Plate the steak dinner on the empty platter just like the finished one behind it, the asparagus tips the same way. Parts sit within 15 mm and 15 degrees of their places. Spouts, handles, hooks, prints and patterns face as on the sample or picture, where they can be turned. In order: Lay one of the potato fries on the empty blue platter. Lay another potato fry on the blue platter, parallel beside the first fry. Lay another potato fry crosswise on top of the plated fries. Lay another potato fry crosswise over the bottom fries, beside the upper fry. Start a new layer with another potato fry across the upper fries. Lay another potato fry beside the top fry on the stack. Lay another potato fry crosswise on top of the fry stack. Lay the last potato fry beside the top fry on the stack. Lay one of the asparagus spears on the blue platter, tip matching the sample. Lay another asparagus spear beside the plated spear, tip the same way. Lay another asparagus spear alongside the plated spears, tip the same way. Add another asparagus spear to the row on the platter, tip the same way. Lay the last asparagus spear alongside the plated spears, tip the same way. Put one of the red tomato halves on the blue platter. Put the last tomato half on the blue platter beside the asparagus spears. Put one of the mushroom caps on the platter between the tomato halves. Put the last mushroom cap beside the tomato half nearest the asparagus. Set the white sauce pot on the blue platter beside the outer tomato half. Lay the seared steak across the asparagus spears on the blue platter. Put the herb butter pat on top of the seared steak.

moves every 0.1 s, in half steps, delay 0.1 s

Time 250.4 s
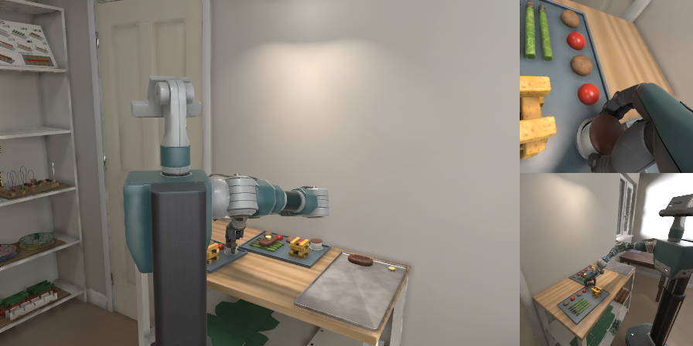C513 R475667626500600500474500597043t514516624i524573625m506573626r490542557l478541552e547594556

hold
Rt501505500i500498500m500497499
R500498498t500501500i500499500m500499500
R500494498t500499500i500501500m500501500
R500488498t500498500i500502500m500502500
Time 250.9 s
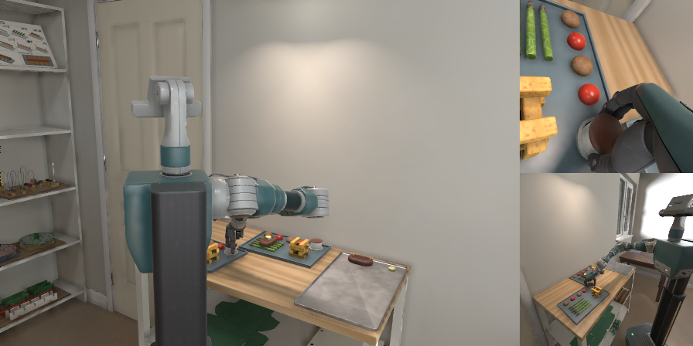C513 R474667626500600500474500597043t515515625i524574626m506573626r490542557l478541552e547594556

R499476496i500502500m500502500
R499462496t500497500i500503500m500503500
R501448496t500493500i500508500m500509500r500500502l500500502
R509438496500502500500t500489499i499513499m500513499r500499504l500499504
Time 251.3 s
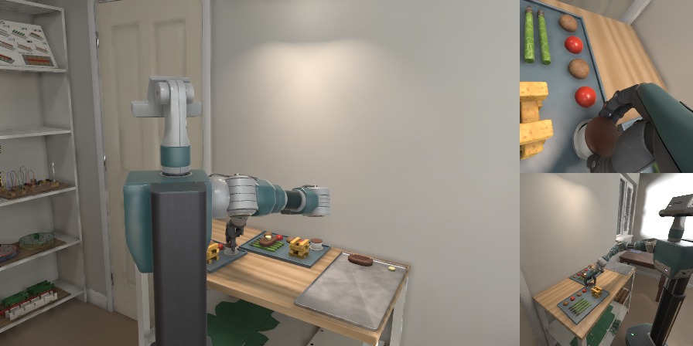C513 R475663626500600500474500597049t515513625i524576626m506576626r490542557l478541552e548592556

R532438495500506500500t500493500i499510500l500499503
R571446490500510500500t500498500m500505500r500497504
R606458486500514500500i500501500m500501500r500498503l500500502
R625474483500518500500r500499503
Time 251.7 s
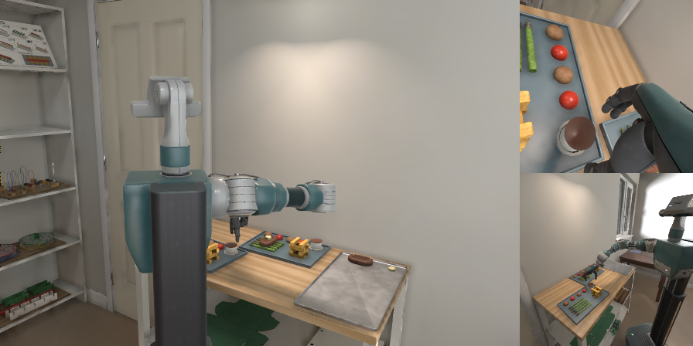C513 R481651625500600500478500597069t514504625i523588626m506588625r490540561l478540555e553587551

R632490484500520500500
R632498484500522500500r500501503l501499503
R634498485500524500500
R632498484500524500500r500501501l500500501
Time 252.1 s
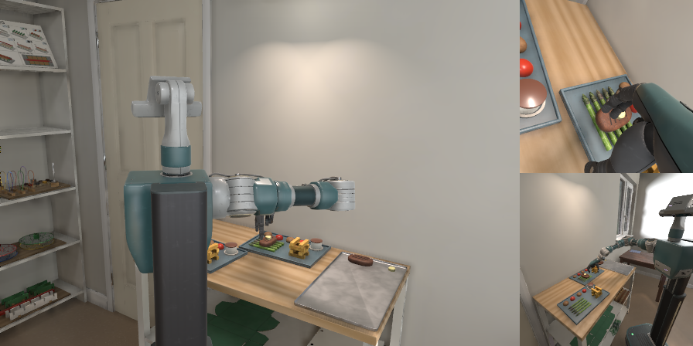C513 R508648622500600500491500600068t514506625i523588625m506588625r490539565l478540558e563580536

R634498483500526500500l500500501
R634500483500526500500
R634498483500526500500
R634498485500526498500
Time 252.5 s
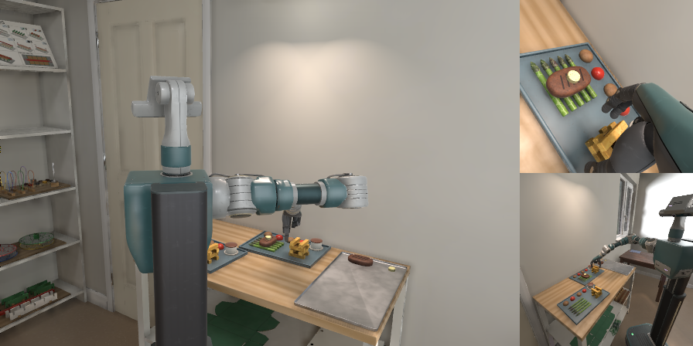C513 R535648619499600500509500600068t514506625i523588625m506588625r490540566l479539560e568574523

R634498483500526498500e510488465
R634498483502526500500
R634498483502526500500
R634500483500524500500
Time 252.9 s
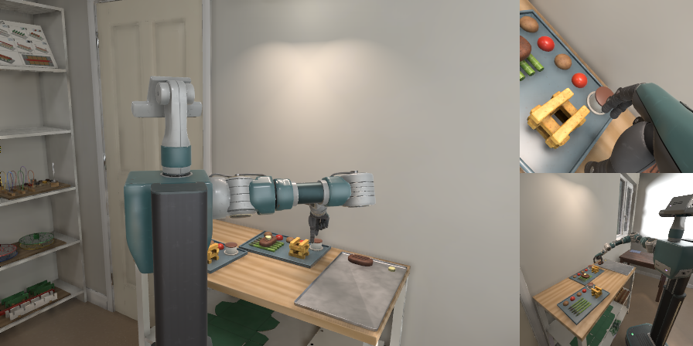C513 R562648617500600500526500597068t514506625i523588625m506588625r490540566l479539560e570571515

R634502485500522498500
R632510486501522498500
R624526486501520498500
R608546487502516500500
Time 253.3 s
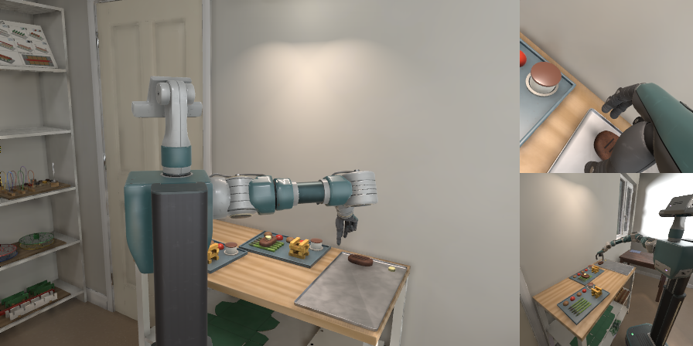C513 R589649614500600500541500591068t514506625i523588625m506588625r490540566l479539560e570569514

R582556489500512498500
R546554494500508498500
R516542496500506498500
hold
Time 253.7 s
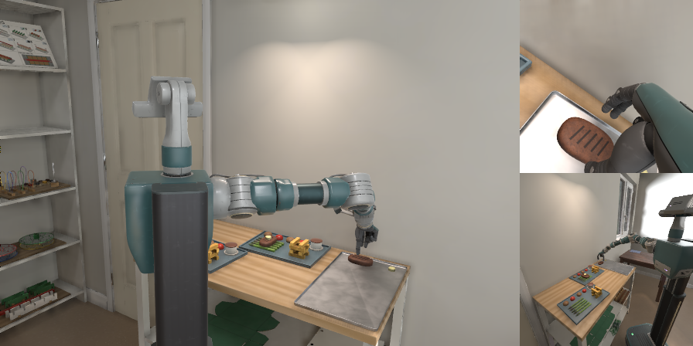C513 R606658612500600499548501587068t514506625i523588625m506588625r490540566l479539560e569573520

R495506497
hold
hold
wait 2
R495496497
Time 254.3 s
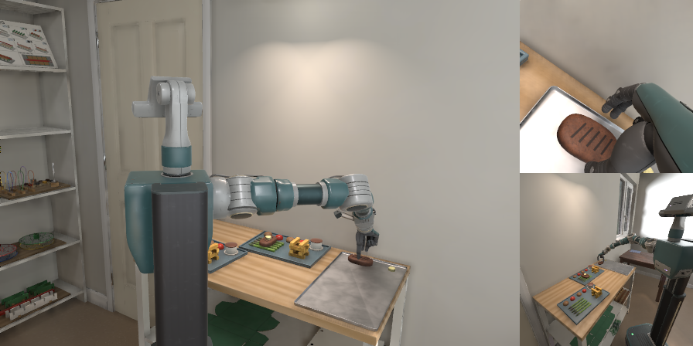C513 R607663612500600499550500587068t514506625i523588625m506588625r490540566l479539560e569574521

R493496497
R493496497
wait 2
R495498497
R491502496
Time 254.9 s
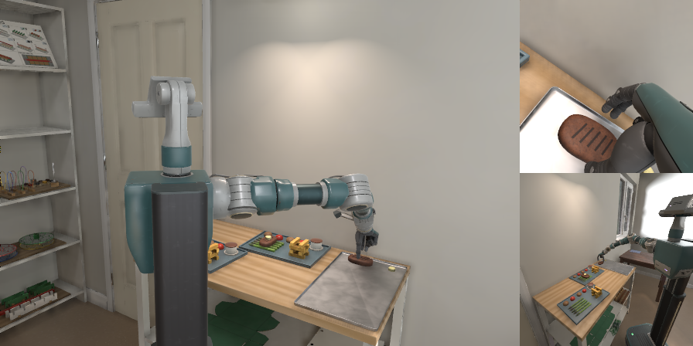C513 R607662612500600500550500587068t514506625i523588625m506588625r490540566l479539560e569574521

R488506494
R490508494
R493508496
R495508497
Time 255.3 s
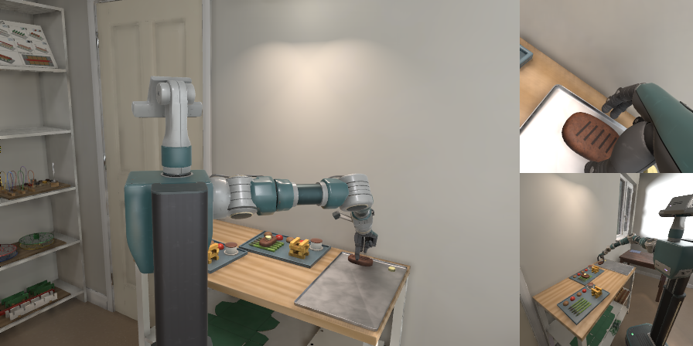C513 R606664611500600499550500587068t514506625i523588625m506588625r490540566l479539560e569574521

R495510497
R497510497
R495510497
R495510497
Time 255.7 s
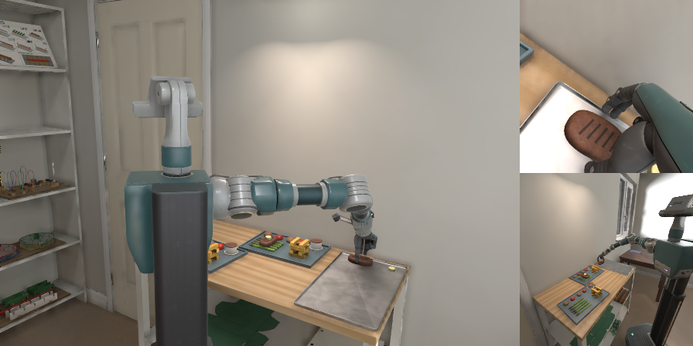C513 R606666611500600499550500587068t514506625i523588625m506588625r490540566l479539560e569575522

R495510497
R495510497
R497510497
R500508498
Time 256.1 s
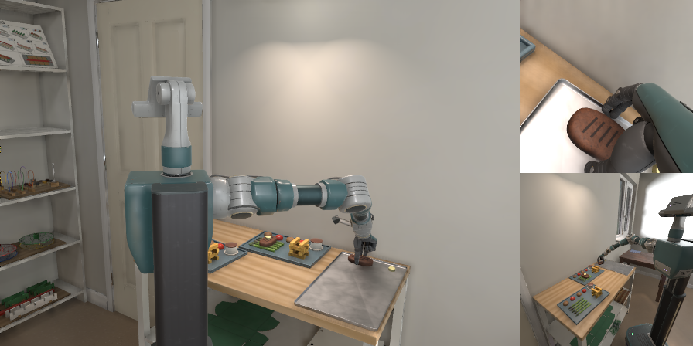C513 R606669611500600500550500587068t514506625i523588625m506588625r490540566l479539560e568576523

R501508498
R500508498
R498508499
R496506499
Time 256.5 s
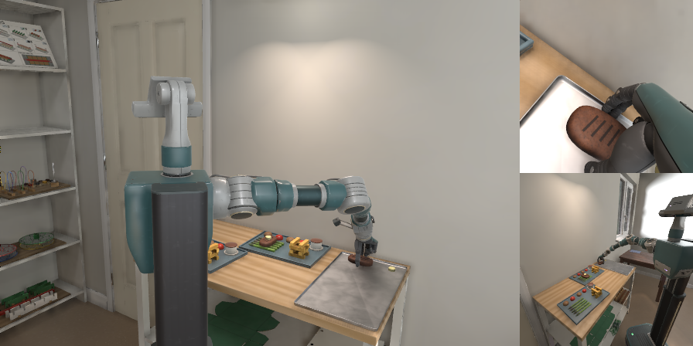C513 R607671612500600500550500587067t514506625i523588625m506587625r490540566l479539560e568577525

R495496497t501500500
Rm500502501
Rm500502501
hold
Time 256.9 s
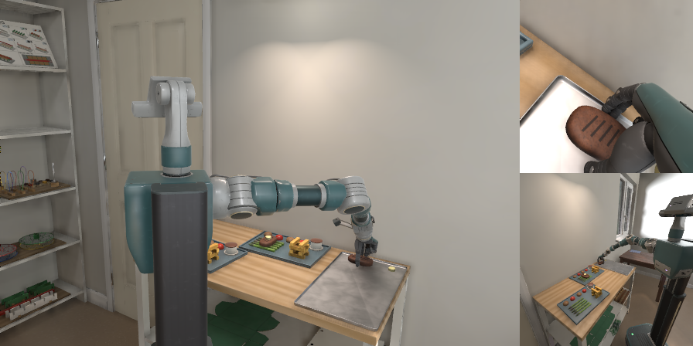C513 R607671612500600500550500587067t515506625i523588625m506587625r490540566l479539560e568577525

hold
Rm500503500
Rt500503500i500496500m500497500
Rt500504500i500495500m500495500
Ri500495500
Rt500504500i500495500m500495500
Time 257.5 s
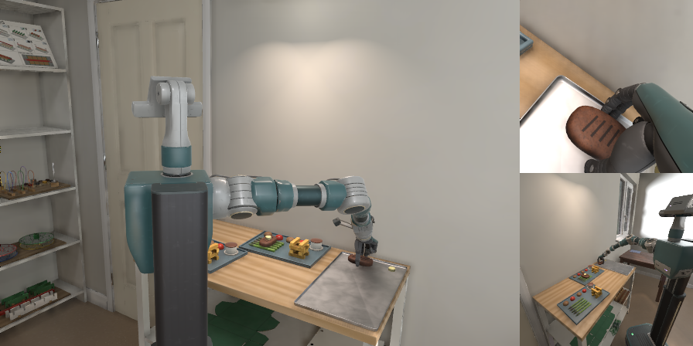C513 R607671612500600500550500587061t515508625i523584625m506584626r490540566l479539560e568577525

Rt500503500i500495500m500495500
R495496497t500504500i500495500m500494500
Rt500499500i500495500m500498500
Rt500502500i500499500m500499499
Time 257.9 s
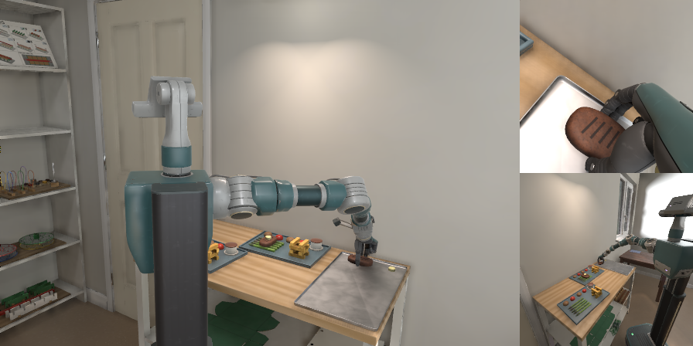C513 R607671612500600499550500587054t515510625i524579625m506579626r490540566l479539560e568577525

Rt500508500i500498500m500497499r500500498l500500498
Rt500511499m500496499r500500497l501500497
Ri500497500m500495499
Ri500496499m500494499r500500497l501501497
Ri500495499r500500497
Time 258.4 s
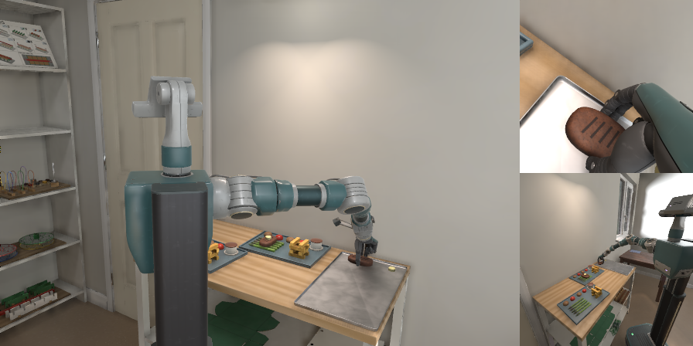C513 R607671612500600499550500587052t515512625i524579626m506579625r490540563l479539557e568577525

Rl500500498
Rr500500497l500500498
hold
R495482497t501509499r499501497l500501498
R493464497502498500500
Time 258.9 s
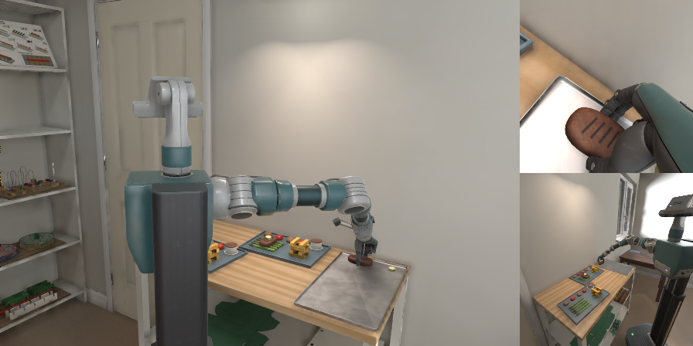C513 R607671612500600499550500587052t515512624i524578625m507578625r491540559l479540554e568577525

R477436499502494500500l500501498
R456416498500488500500
R421412504500484500500i499496500r500501499l500501498
R389426509500480500500
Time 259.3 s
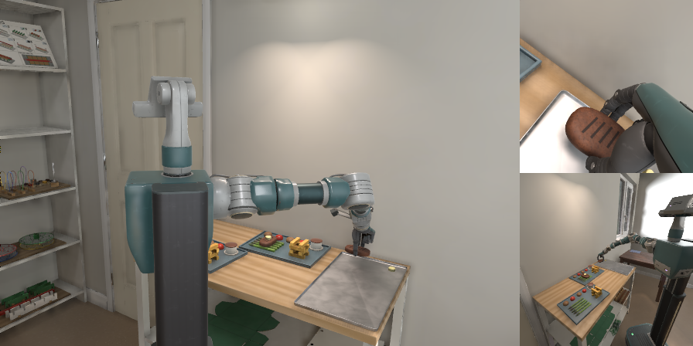C513 R602658612501600500545500589051t516512624i524578625m507578625r490541557l478541552e569573519

R366448515500476500500
R358466516499472502500r500501499
R356484515499470502500
R356492515500470500500
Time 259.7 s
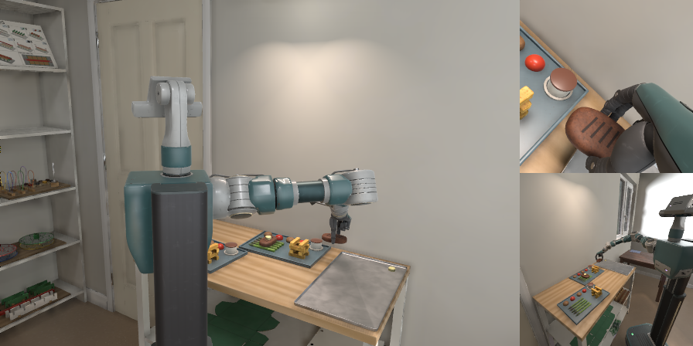C513 R576648615500600500530500595051t516512624i523578625m507578625r490542556l478542551e570569514

R356496515500468500500
R354498515500466500500
R356498515500464500500
R355500513500464500500
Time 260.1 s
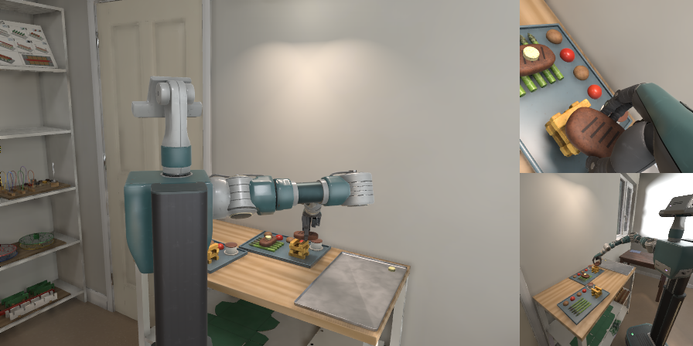C513 R548648619501600500508500600051t516512624i523578625m507578625r490542556l478542551e570571518

R356498515500464502500
R356498515500464502500
R358498514500462500500
R358498514500462500500e469530571
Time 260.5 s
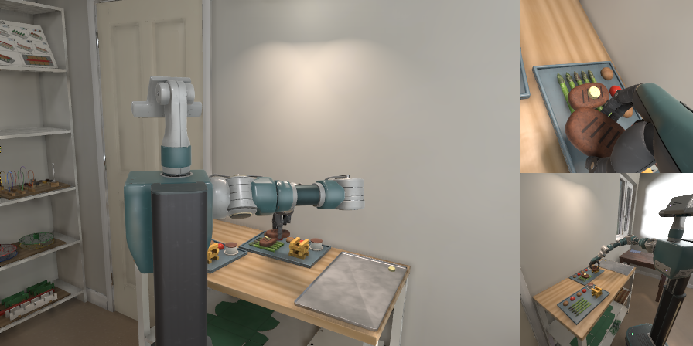C513 R519648623500600500483500599051t516512624i523578625m507578625r490542556l478542551e567577528

R358498514500462500500
R356494517500464500500
R358498514500464500500
R358496514500466502500
